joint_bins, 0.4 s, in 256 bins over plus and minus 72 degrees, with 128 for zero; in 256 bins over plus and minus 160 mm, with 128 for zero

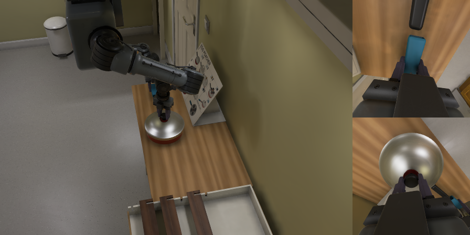R joints 67 12 -118 103 -62 -29 -52, 272 -42 126, 0 0 -100, -78 63 0, 37. L joints -21 15 3 98 -52 -71 -38, 268 287 41, 0 0 -100, -100 1 0, 34. Torso joints 779. Base. Camera 65 -1380 1428, 14 70 -70, 98 -21 -1

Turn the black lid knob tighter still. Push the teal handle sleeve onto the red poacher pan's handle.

115 134 145 126 117 120 207 72 130 128 128 127 128 127 128 0 128 128 128 128
